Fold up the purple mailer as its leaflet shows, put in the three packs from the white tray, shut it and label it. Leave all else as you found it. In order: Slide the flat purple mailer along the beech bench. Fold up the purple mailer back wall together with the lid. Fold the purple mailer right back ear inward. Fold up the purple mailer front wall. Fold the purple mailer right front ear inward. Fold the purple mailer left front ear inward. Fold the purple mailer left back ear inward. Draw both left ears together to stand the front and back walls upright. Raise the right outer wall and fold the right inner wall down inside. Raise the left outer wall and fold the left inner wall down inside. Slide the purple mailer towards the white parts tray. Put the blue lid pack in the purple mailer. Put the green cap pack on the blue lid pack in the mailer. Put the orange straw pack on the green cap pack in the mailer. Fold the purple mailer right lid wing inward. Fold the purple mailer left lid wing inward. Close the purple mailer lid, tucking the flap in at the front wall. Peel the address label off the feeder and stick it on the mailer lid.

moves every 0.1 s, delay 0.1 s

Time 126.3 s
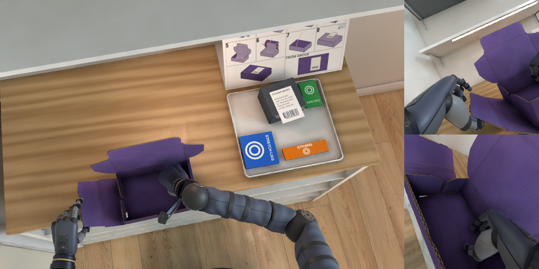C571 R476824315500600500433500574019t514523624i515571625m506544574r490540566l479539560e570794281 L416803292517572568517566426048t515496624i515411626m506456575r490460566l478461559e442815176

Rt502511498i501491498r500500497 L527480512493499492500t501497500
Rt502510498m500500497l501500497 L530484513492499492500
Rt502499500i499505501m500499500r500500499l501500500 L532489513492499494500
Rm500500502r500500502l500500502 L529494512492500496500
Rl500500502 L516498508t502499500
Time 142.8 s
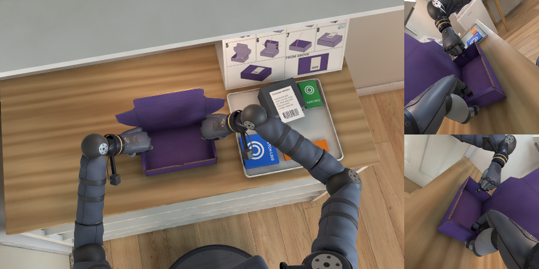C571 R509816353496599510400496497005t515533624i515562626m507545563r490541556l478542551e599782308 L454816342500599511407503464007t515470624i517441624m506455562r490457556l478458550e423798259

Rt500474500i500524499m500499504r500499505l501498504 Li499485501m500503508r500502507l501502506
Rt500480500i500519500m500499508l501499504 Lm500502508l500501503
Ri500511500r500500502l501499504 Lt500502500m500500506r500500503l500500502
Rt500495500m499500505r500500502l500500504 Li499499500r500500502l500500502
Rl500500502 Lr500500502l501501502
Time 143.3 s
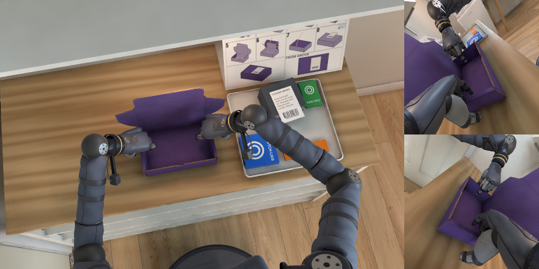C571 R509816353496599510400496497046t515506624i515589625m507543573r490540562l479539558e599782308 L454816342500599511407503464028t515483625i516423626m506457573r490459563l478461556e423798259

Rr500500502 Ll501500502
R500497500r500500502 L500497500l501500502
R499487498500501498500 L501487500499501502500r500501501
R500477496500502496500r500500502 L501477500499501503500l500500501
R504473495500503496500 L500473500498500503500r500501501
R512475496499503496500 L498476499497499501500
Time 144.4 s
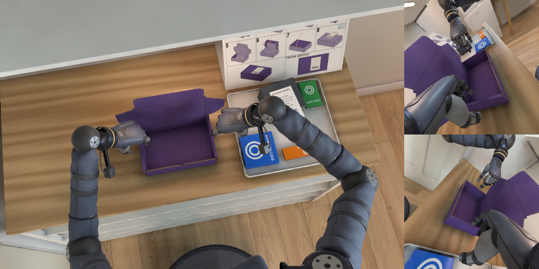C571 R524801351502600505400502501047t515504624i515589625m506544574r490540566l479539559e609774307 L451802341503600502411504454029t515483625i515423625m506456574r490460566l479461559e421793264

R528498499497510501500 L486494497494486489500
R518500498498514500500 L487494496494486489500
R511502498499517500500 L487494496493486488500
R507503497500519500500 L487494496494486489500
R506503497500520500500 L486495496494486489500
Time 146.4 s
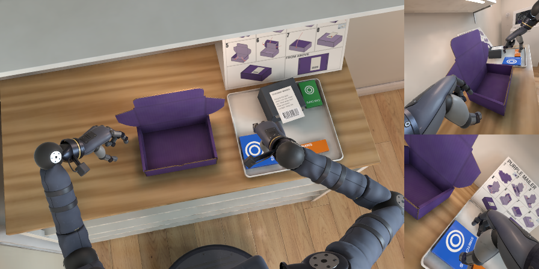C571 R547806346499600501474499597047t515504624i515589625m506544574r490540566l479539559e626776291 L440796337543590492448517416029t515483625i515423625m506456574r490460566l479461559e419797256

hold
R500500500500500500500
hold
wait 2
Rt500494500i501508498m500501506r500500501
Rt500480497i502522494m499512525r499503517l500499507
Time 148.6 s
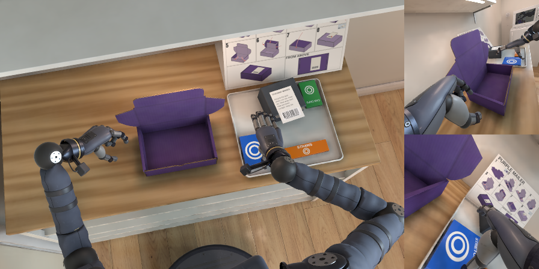C571 R547819351496598520482480596096t515464606i521630607m504630608r487631605l470623586e627781284 L440796337543590492448517416029t515483625i515423625m506456574r490460566l479461559e419797256

R499504503
R499501506
R499500508
R499500508
R499500507
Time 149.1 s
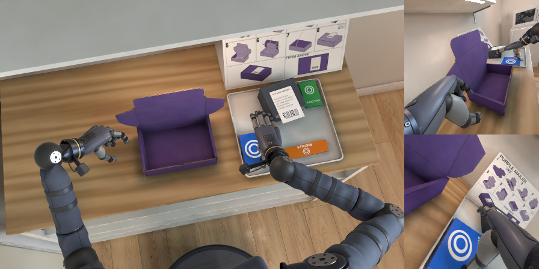C571 R547822354496598520482479596096t515463606i521630607m504630608r487631605l470623586e626783284 L440795337543590492448517416029t515483625i515423625m506456574r490460566l479461559e419797256

R499501506
R499501504
R500499501l499502498
R500495499l499503497
R501490496499500500500
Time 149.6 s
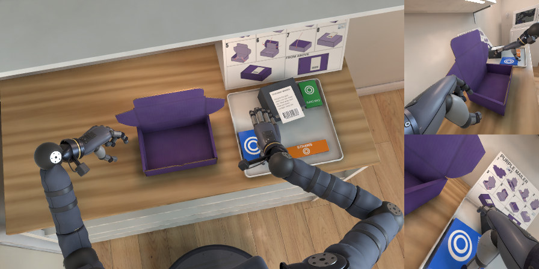C571 R546822356496598520482479596096t515463606i521630607m504630608r487631605l470623586e625783285 L440795337543590492448517416029t515483625i515423625m506456574r490460566l479461559e419797256

R500488494494500499500
R500488492489500498500
R499489491486500498500
R499491491487500498500l500501499
R499494494492500498500
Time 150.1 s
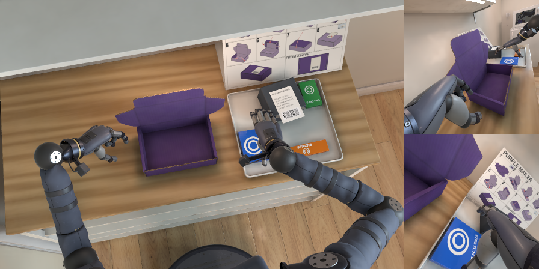C571 R547816352498600507482493598096t515464606i521630607m504630608r487631605l470624584e624780289 L440796337543590492448517416029t515483625i515423625m506456574r490460566l479461559e419797256

hold
hold
R500501500t500501501i500499501m500500501r500498501l500499502
R501504500t500508507i500491508m500491508r500494505l501496505
R501507499i500498501m500499500
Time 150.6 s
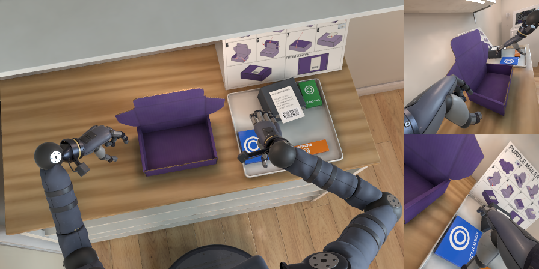C571 R546815350500600500482500598096t515464606i521630607m504630608r487631605l469625584e623780291 L440796337543590492448517416029t515483625i515423625m506456574r490460566l479461559e419797256

R501508499t500513508i500493504m500496501r500494505l502496505
R501509499t500501502i500495504m500495504r500494504l502495505
R501512500t500499500i500497503m500497504l501496504
R500514500t500497499i500498503m500497504r500497502
R500515499t500501500i500498501m500497502
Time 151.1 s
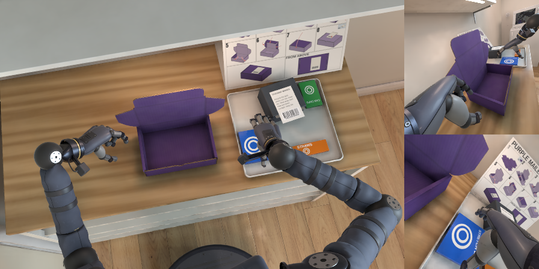C571 R547820350500600500482500598096t515472614i521621614m504623615r488621612l472618592e624781289 L440796337543590492448517416029t515483625i515423625m506456574r490460566l479461559e419797256

R500513499t500503502
R500508500t500511506i500492504m500495502
Rt500501501i500500501m500499501
R500500500
hold
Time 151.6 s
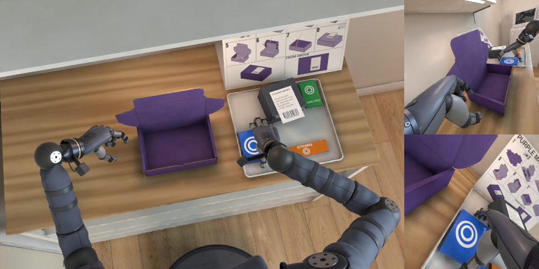C571 R547825350500600500482500598096t515479618i521616617m504618617r488620613l472617592e623783288 L440796337543590492448517416029t515483625i515423625m506456574r490460566l479461559e419797256

hold
hold
hold
R500499500
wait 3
Rt500505503i500489506m500491505r500492505l500493506
Rt500511506i500486508m500488507r500489508l500490508
Rt500511506i500486507m500488507r500489507l500489508
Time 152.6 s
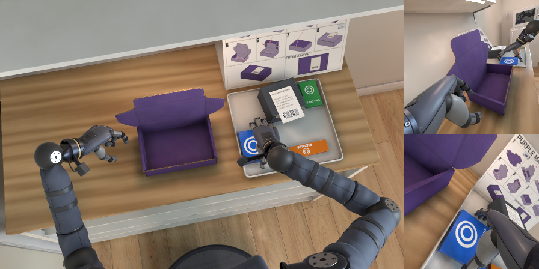C571 R547825350500600500482500598096t515475616i521618617m504618618r488619614l471616593e623783288 L440796337543590492448517416029t515483625i515423625m506456574r490460566l479461559e419797256

Ri500488505m500489504r500489505l501490507
Rt500501501i500499501m500501500r500493502l501495504
Rt501499498i500498501m500500499
Rt501505500i500495501
Rt500508501i500492502m500498500
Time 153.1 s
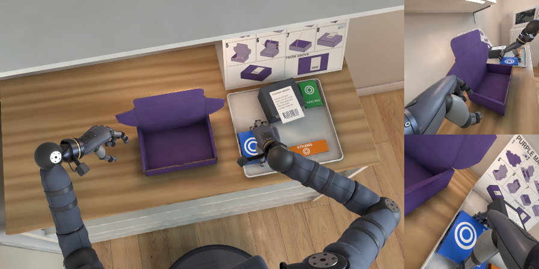C571 R547824350500600500482500598096t515482620i521608623m504608624r488605621l472602604e623783288 L440796337543590492448517416029t515483625i515423625m506456574r490460566l479461559e419797256

Ri500494502r500498501
Rt499509503i500492503m500495502l499499500
Rr500497501
Rt499508502i500489504
Rt499509502m500496501r500498500l500501499
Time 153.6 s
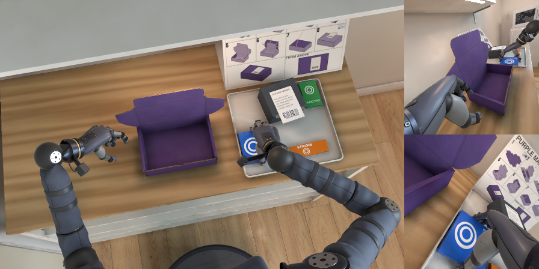C571 R547824350500600500482500598096t515485621i521607624m504606625r488605622l473598605e623783288 L440795337543590492448517416029t515483625i515423625m506456574r490460566l479461559e419797256

hold
hold
Rr500497501
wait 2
R500499500
R500496500
R500488500e502493505
R500480500
R500471500
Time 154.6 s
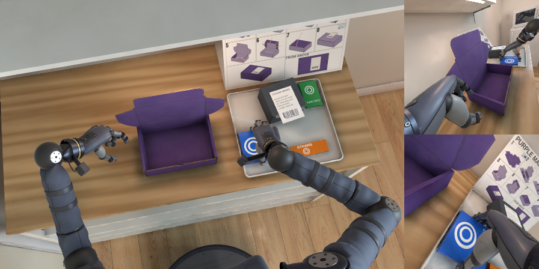C571 R547822350500600500482500598096t515486621i521607624m504605625r488605622l473596606e624782289 L440796337543590492448517416029t515483625i515423625m506456574r490460566l479461559e419797256

R500464500
R500462501
R500464500
R500473500
R500487500
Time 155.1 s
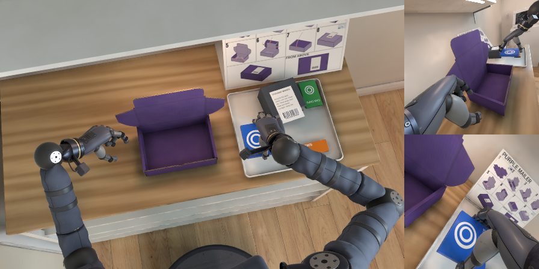C571 R547805350500600500482500598096t515486621i521607624m504605625r488605622l473596606e624776294 L440796337543590492448517416029t515483625i515423625m506456574r490460566l479461559e419797256

hold
hold
Rt498508501i499489503m501498500r501497501
hold
hold
R500501499
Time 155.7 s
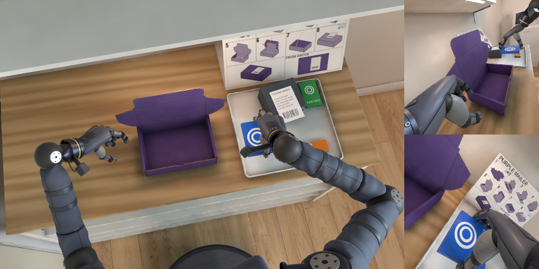C571 R547801350500600500482500598096t515486621i521606624m504605625r488605622l473596606e623775295 L440796337543590492448517416029t515483625i515423625m506456574r490460566l479461559e419797256

hold
hold
hold
R492500499500492500500
R483500498500484500500
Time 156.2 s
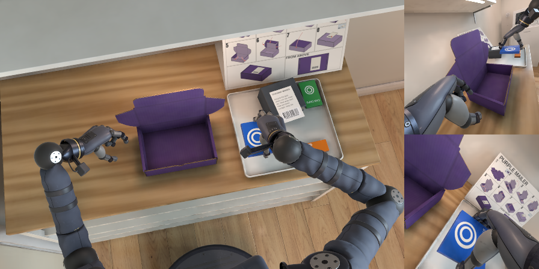C571 R547802350500600500481500598096t515486621i521607624m504606625r488605622l473596606e623775295 L440796337543590492448517416029t515483625i515423625m506456574r490460566l479461559e419797256

R480500498500480500500
R480499497500480501500
R480499497500481501500
R481500497500481500500
R481501497500481500500
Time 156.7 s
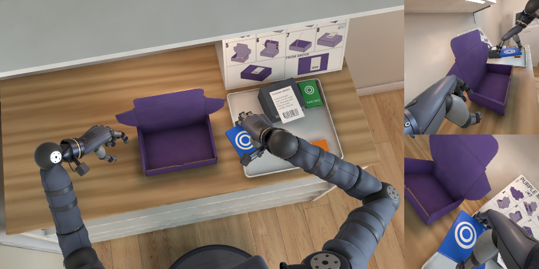C571 R536802348500600500448500585096t515486621i521607624m504606625r488605622l473597606e621776297 L440796337543590492448517416029t515483625i515423625m506456574r490460566l479461559e419797256

R480500498500481500500
R480500498500481500500
R481500497500481501500
R481500497500481501500
R481500497500480500500
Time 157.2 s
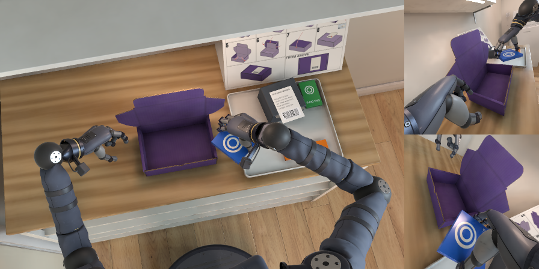C571 R526802347500600500421500561096t515486621i521607624m504606625r488605622l473597606e616776301 L440796337543590492448517416029t515483625i515423625m506456574r490460566l479461559e419797256

R481500498500480500500
R480500498500481500500
R480500497500481501500
R481500497500481501500
R481500497500481500500
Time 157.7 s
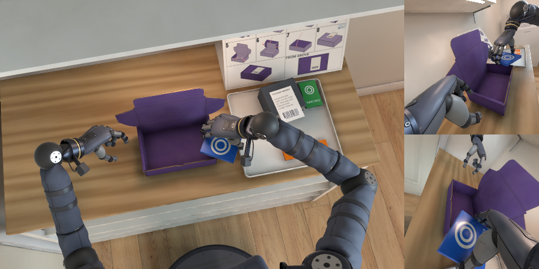C571 R515802346500600500404500529096t515486621i521607624m504606625r488605622l473597606e608777307 L440796337543590492448517416029t515483625i515423625m506456574r490460566l479461559e419797256

R481500497500481500500
R480500497500481500500
R480500498500481500500
R478500498501482500500
R475501499501485501500
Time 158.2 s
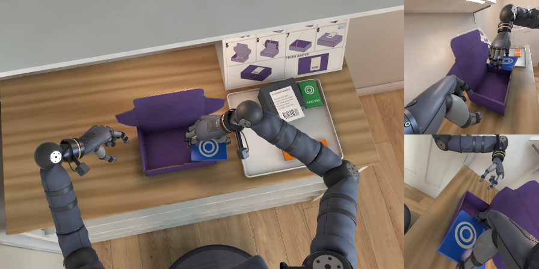C571 R505802345500600500400500494096t515486621i521607624m504606625r488605622l473597606e596777313 L440796337543590492448517416029t515483625i515423625m506456574r490460566l479461559e419797256

R468502500500489500500
R462504502500494500500
R463511502
R470517502
R481524501500500500500
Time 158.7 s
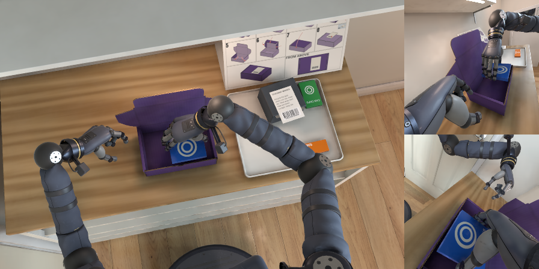C571 R487806345500600500402500480096t515486621i521607624m504606625r488605622l473598606e579777317 L440796337543590492448517416029t515483625i515423625m506456574r490460566l479461559e419797256

R489529500t499507501i500490503m499497500r500496501l499502499e491508496
R495530500
R499529500
R500525500
R500519500
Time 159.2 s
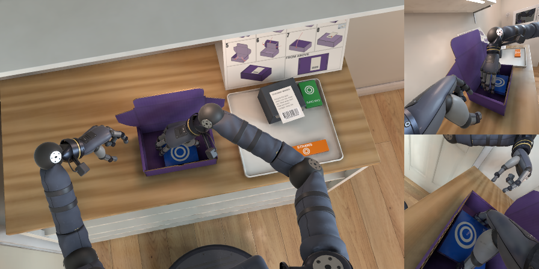C571 R483821345500600500402500480096t515486621i521607624m504605625r488605622l472598606e574781315 L440796337543590492448517416029t515483625i515423625m506456574r490460566l479461559e419797256

R500511500
hold
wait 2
Rt499503501i500495502m500499501r500498501l500501500
Rt499500500i500499500m500499500r500500501l500499500
Rt500498499i500501499m500502500r500502499l500501499
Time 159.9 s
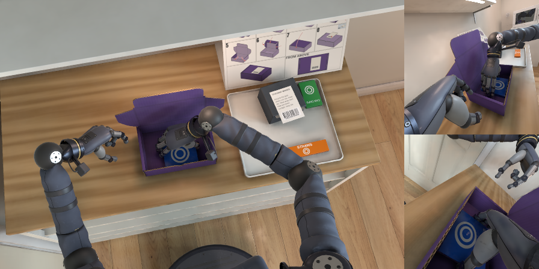C571 R483825346500600500402500480096t515486621i521607624m504606625r488605622l472598606e573783314 L440796337543590492448517416029t515483625i515423625m506456574r490460566l479461559e419797256

Rt500498498i500504498m500503499r500503498l500502499
Rt499498499m500505499r500504497
Rt504494497i500509495m500510495r500509495l500508496
Rt500492496i500510493r500508495l500512492
Rt499495497i500511492l500510493
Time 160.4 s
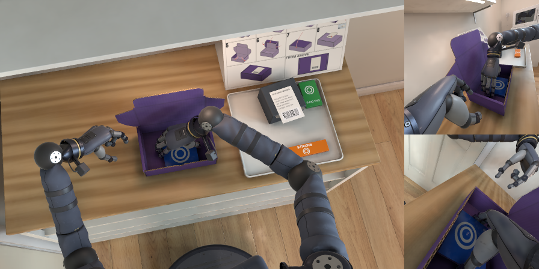C571 R483825345500600500402500480096t515481619i521610622m504611623r488610619l472601604e573783314 L440796337543590492448517416029t515483625i515423625m506456574r490460566l479461559e419797256

Rt498500500i500506495r500503498l500507495
Rt501502502i500499500l500504497
Rt502502501r500501500
Rt500501500l500501499
R500495499t499500500
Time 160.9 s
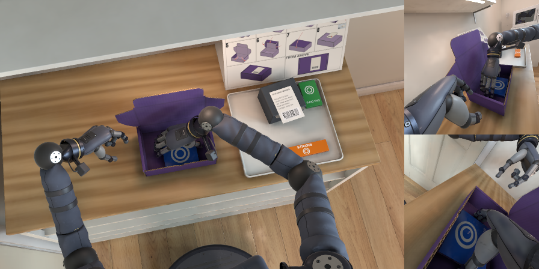C571 R483825346500600500402500480096t516478618i521617617m503617620r488617615l472614596e573783314 L440796337543590492448517416029t515483625i515423625m506456574r490460566l479461559e419797256

R500485499
R500475500
R500469501
R500464500
R500458500
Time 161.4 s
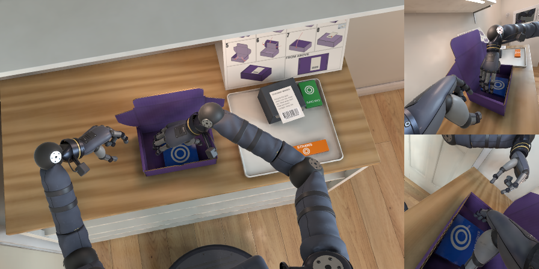C571 R483816345500600500402500480096t515477618i521616618m503617620r488617616l473612597e574780316 L440796337543590492448517416029t515483625i515423625m506456574r490460566l479461559e419797256

R500465500
R501482500
hold
hold
hold
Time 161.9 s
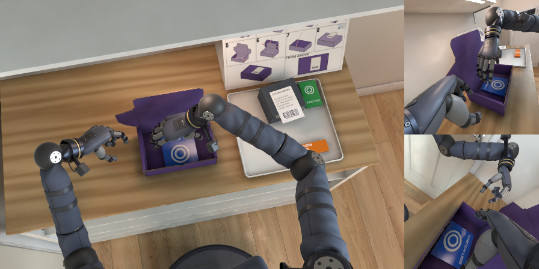C571 R483803345500600500402500480096t515477618i521616618m503617620r488617616l473612597e573775319 L440796337543590492448517416029t515483625i515423625m506456574r490460566l479461559e419797256

R522499502t500505502i500495503m501494503r500495503l499496503
R545498504
R557498506t500504502i500495503m500494503r500495503e548498492
R557498506t500502502i500497502
R555499506t500501501
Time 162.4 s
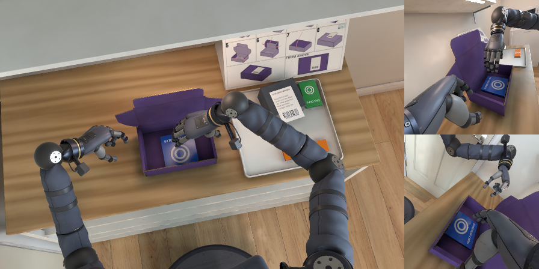C571 R501802347500600500402500480096t515482619i521611621m504611623r488612619l472606601e586775317 L440795337543590492448517416029t515483625i515423625m506456574r490460566l479461559e419797256

R553499506i501500500
R553498506500501500500t500502500i500499500
R551498508500503500500
R546499511499506499500
R539500514499510499500
